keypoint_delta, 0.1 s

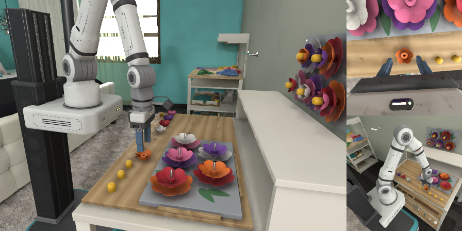R -97 316 650, 0 100 -1, -20 -1 -98, 64. Base. Camera 1148, 0 32 95, 100 -1 0

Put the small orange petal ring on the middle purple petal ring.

R499505502500500499500500499 B500500500
